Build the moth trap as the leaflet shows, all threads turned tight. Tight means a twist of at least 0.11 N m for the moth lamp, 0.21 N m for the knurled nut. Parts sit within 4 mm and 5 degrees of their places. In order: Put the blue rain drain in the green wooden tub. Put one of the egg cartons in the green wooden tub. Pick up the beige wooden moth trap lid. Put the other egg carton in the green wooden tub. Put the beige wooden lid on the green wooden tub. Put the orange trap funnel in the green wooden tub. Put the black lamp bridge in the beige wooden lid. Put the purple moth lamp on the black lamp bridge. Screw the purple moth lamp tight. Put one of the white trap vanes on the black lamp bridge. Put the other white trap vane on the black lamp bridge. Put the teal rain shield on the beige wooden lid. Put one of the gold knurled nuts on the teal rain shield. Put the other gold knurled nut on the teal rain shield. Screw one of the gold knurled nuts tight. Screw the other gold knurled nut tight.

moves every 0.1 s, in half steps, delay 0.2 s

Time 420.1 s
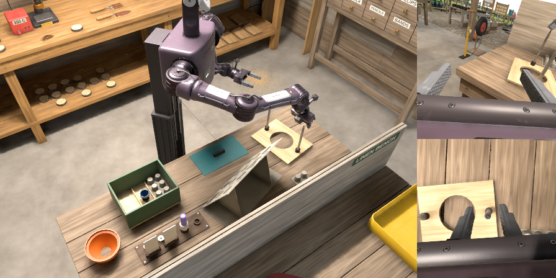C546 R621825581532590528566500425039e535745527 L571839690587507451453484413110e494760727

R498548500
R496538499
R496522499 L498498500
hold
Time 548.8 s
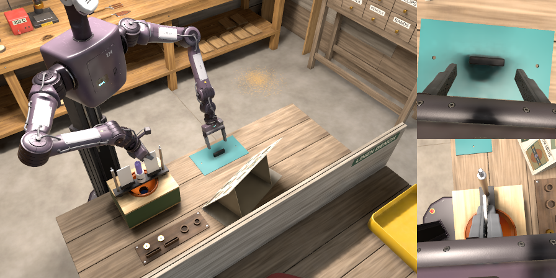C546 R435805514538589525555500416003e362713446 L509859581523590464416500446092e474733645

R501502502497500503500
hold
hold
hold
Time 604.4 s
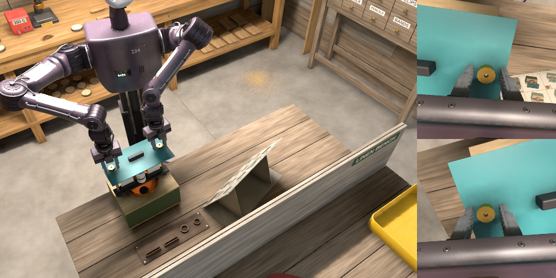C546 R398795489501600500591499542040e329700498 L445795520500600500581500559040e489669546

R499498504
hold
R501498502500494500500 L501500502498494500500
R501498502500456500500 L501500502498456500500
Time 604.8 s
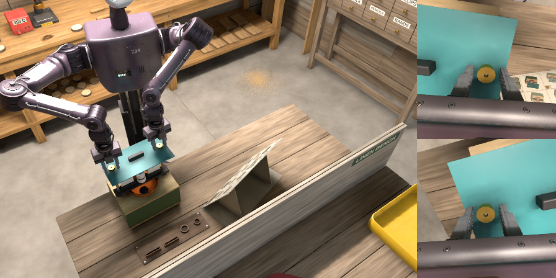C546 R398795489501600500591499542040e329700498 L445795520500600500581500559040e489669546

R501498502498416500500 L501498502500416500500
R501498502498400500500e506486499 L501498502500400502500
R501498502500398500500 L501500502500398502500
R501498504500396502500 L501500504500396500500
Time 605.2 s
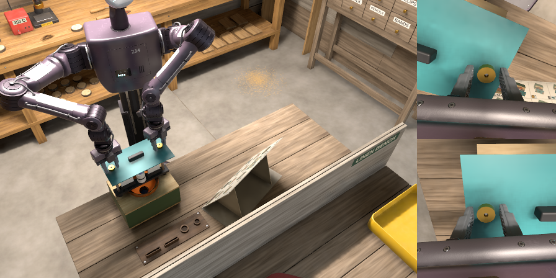C546 R398795489501600500572499569040e329699498 L445795520501600500558500582040e492672545

R501500504498396500500e508486500 L501500504500396500500
R500498502498396500500 L501498504500396500500
R500498502498396500500 L501498502500396500500
R501498504500396500500e513484499 L501500502500396500500e515524497
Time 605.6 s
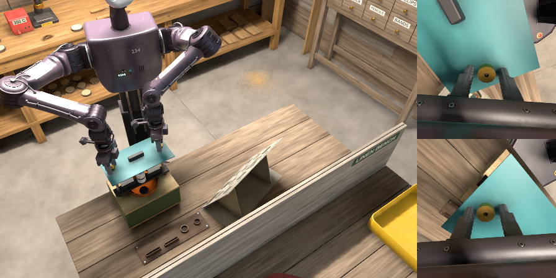C546 R398795489501600500503500600040e330696498 L445795520500600500484500599040e497678544

R501498504500394502500 L501500502500396500500
R501498502498396500500 L500498502498396500500
R501500502498396500500e510484500 L501500504498396500500
R500498502498396500500 L501500504500396500500
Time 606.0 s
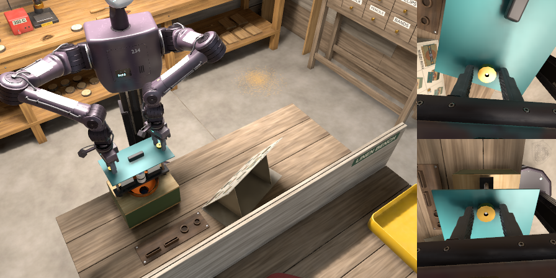C546 R398795489501600500431500572040e332692498 L445795520500600500419500558040e501683544

R499498504498396500500e506494499 L500498502500396500500e511522498
R501498504500396500500e500504498 L501498502500396500500
R501498502500396500500 L500500502500396500500
R500498502498396500500 L500500502500396500500
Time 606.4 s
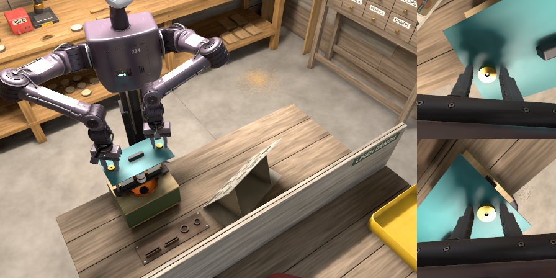C546 R398795489501600500400501502040e332690498 L445795520500600500401500483040e505689544

R501498502498396500500e502502499 L501500502500396500500e508520500
R501498502498396501500 L501498504500396500500
R500500502498396501500 L501498504500396500500
R501498502500396500500e500506498 L501500502498398500500e502506499
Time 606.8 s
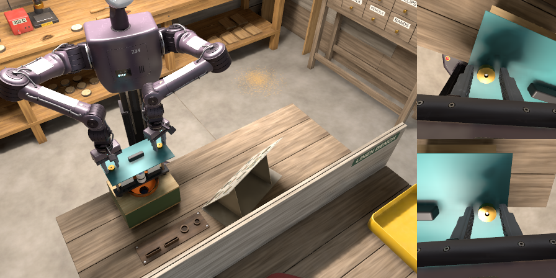C546 R398795489501600500428501430040e332689498 L445795520500600500443500418040e507694544

R501498504500396500500 L500500502498396500500e495494497
R500498502500396500500e504498499 L498498501500396500500
R500498502498396500500e500506498 L499500504500396500500e500502500
R500500502498396500500 L501500504500396500500e498494500
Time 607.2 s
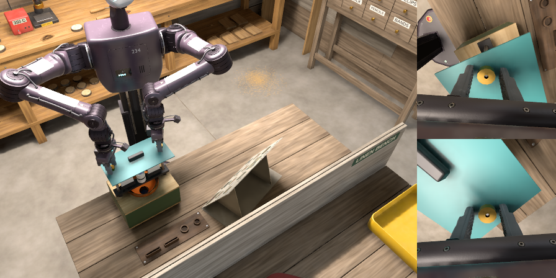C546 R398795489501600500499500400040e333689498 L445795520500600499517499402040e508696544

R499498504500396500500 L501498502500396502500
R501498504500396502500 L501498502500396502500e506520501
R501498502498400501494 L501498502500402500494
R502498500498428500500 L501500502500428500500
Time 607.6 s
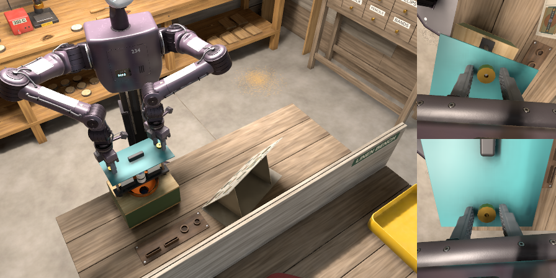C546 R397795489501600500570499429040e333688499 L445795520500600500582500443040e508697544

R500500502500460500500 L500500502500458500500
R499498504500482500500 L499498504500482500500
R500498502500494500494 L499498504500496500494
hold
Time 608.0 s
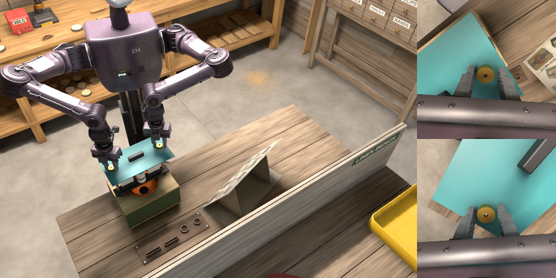C546 R398795489501600500597499477034e335686499 L445795520500600500600500496034e509700544

R501500502500502500494 L501500502500500500494
hold
R501498504500500500500 L501500502500500500494
hold
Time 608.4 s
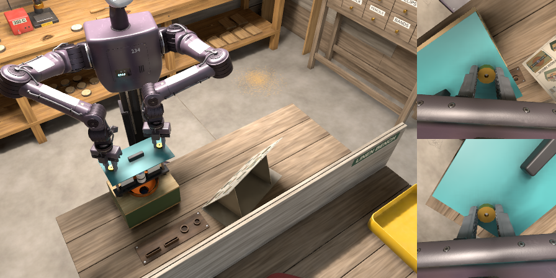C546 R397795489501600500598499478026e335686499 L445795520500600500600500496026e509700544

R501498504500500500494 L501500502500500500494
hold
R501498502500508500500 L501500502500508500500
R501498502500546500500 L501500502500546500500e496486499
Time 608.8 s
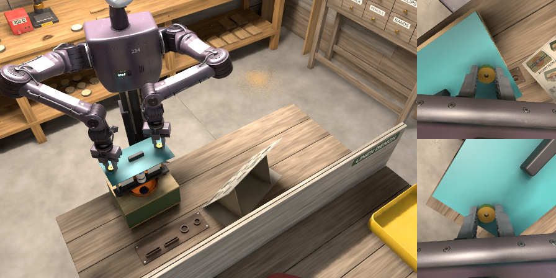C546 R397795489501600500598499478026e335686499 L445795520500600500600500496025e509700544

R501498502500586500500 L501500502500586500500
R501498502500604500500 L501500502500604500500
R501498504500608500500 L501500502500608500500e490476498
R501498504502610499500 L501500502500610500500
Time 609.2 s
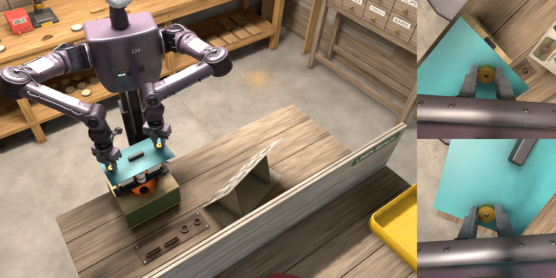C546 R398795489501600500585499447025e334688498 L445795520500600500593500463025e508698544

R501498504502610499500e494514499 L501500502500608500500
R501498504500608500500 L501500502500608500500
R501498504502608500500 L501500502500608500500e488474499
R501498504502608500500 L501500502500610500500
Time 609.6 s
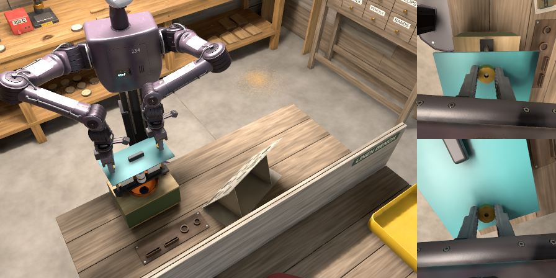C546 R398795489501600500519500402025e332692498 L445795520500600500537500407025e506693544

R501498504502608500500 L501500502500608500500
R501498506502608500500e497514497 L501500504500608500500e485474501
R501498506502610500500 L501500504500610500500
R501498506502610499500 L501500504500608500500
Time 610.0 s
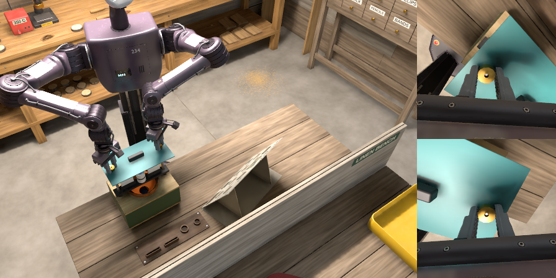C546 R398795489501600500442500419025e330696498 L445795520500600500458500409025e504688544

R501498506502608499500e498514500 L501500504500608500500e482474500
R501498506502608500500 L501500504500608500500
R501498506500608500500 L501500504500608500500
R503498507502610499500e504498499 L501500504500610500500
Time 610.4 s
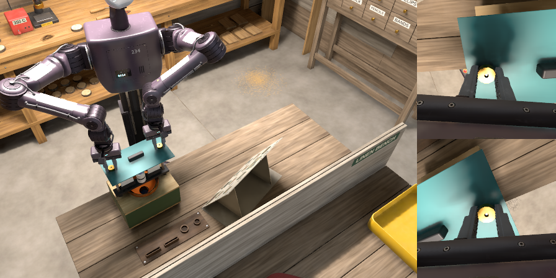C546 R397795489501600500400501498025e329699498 L445795520500600500402500479025e499680544

R503498505502610499500 L503500505500610500500
R503498505500610500500e505502497 L503500505500608500500e473470502
R503498505500610500500e507502497 L503500505500608500500
R501500502500610500500e504494499 L503500505500608500500e479482501
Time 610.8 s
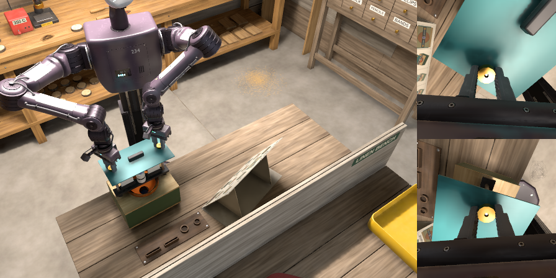C546 R397795489501600500423501564026e329699498 L444795520500600500413500549025e496676544

R500500502500612498500 L503500503500610500500e494498499
R501500504500610498500 L501498502500612500500e496500499
R501498504502604500500e502508499 L500498502500606500494e500504498
R499498504502576500504e509494498 L499498504498576500494
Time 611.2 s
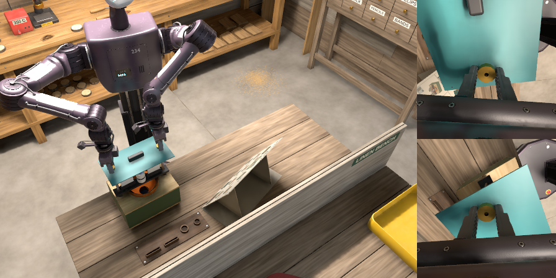C546 R398795489501600500494500600027e329699498 L445795520500600500475500597028e492672545

R501498506500544500500e511486498 L501498504498544500500
R501498504500520500500 L501498504500520500500
R501498504500506500504 L501498504500508500494
L501498504500502500500
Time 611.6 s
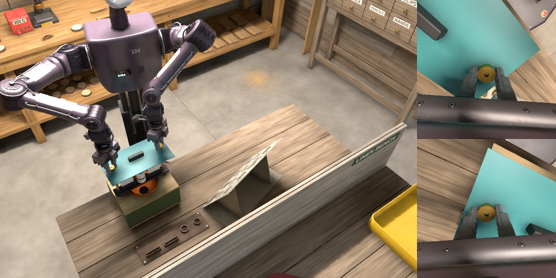C546 R397795489501600500549500587026e329699498 L445795520500600499531501595027e491671545

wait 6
R501498506
hold
hold
R501498506500526500500
R501498506500552500500
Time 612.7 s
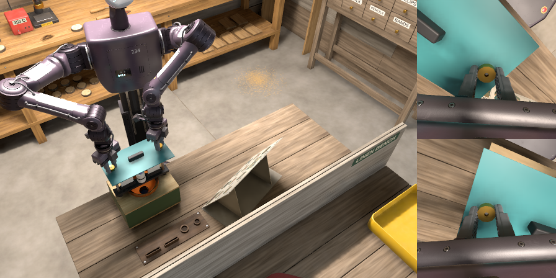C546 R397795489501600500552500585026e329698498 L445795520500600500534500594027e491671545

R503498507502564500500
R503498505502566500500e505504497
R503498505500552498504
R503498505500536498500
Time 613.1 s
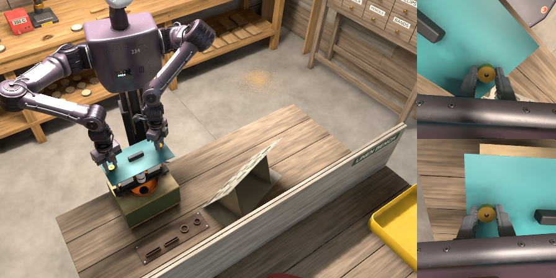C546 R397795489500600500582500557028e329700498 L445795520500600500534500594027e491671545

R503498505500520500500
hold
hold
hold
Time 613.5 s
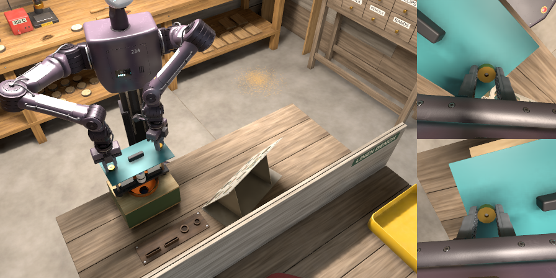C546 R397795489500600500591500542027e328700498 L445795520500600500534500594027e491671545

hold
R503498503500500500513 L501498504500500500513
hold
hold
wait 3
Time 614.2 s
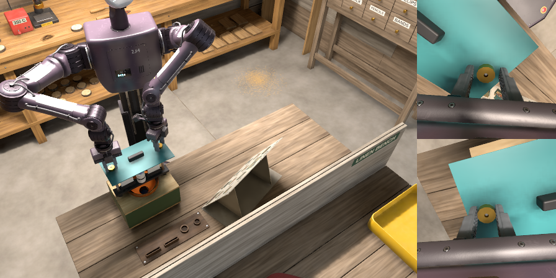C546 R397795489500600500591500542032e329701498 L445795520501600500534500594040e491671545

hold
L500500502
hold
hold
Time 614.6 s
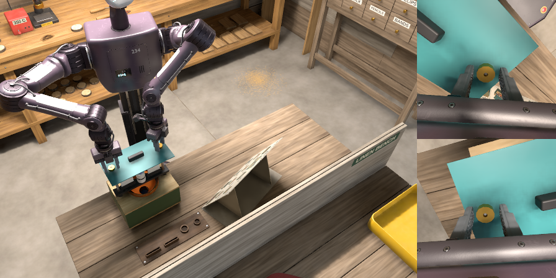C546 R398795489500600500591499542040e329701498 L445795520501600500534500594040e491671545

R501498504
R501486504 L501486502
R501462502e499470504 L501462502
R504444501495500497540e493452511 L501442502493500503540
R506436499487500493540 L501432502485500505540
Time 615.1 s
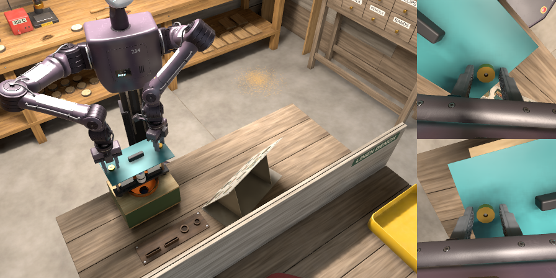C546 R397794489500600500591500542040e329700498 L445794520500600500534500594040e491670546

R509440496481500492540 L500428500476502505540
R514446491476498488540 L499422496472500506540
R516448485475498486540 L499424496476500507538
R518442484473498485540 L499428496485500505500
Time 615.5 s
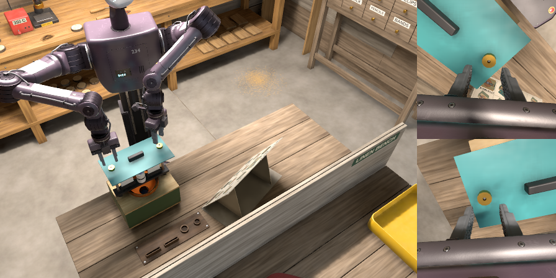C546 R399780488506599489591499542043e323692502 L445778519497599486535514593060e498660559

R521430482476498488500 L500448500
R521420482483500492500e499466512 L501476502
R520424484489498493500e502452517
R517438490e506450518
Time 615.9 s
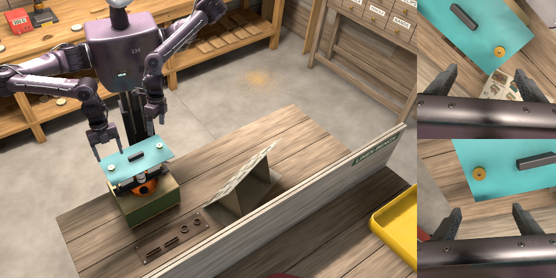C546 R402768485515595473590498544080e320689505 L444765518494597477534524591091e502656567

R510458494e507466512
Re505486503
hold
hold
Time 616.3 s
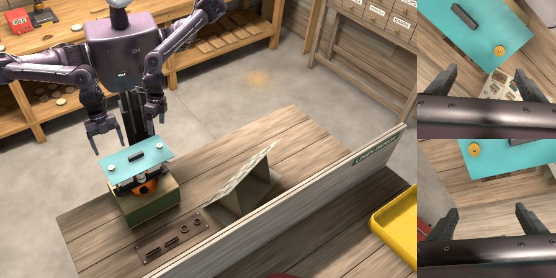C546 R406755481518593469589498545090e321680508 L444765518494597477534523591091e502656568

hold
hold
R501498504
hold
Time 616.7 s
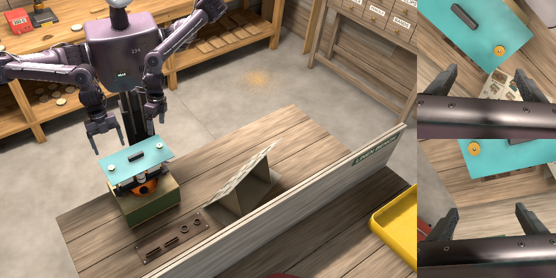C546 R406755481518593469589498545090e321679508 L444765518495597477534523591091e502656568

hold
hold
hold
hold
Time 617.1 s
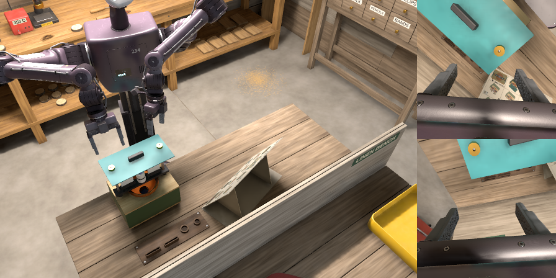C546 R406755481518593469589498545090e321679508 L444765518495597477534523591091e502656568

hold
hold
hold
hold
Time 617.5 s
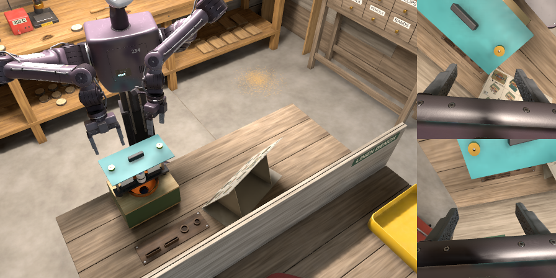C546 R406755481518593469589498545090e321679508 L444765518495597477534523591091e502656568

done
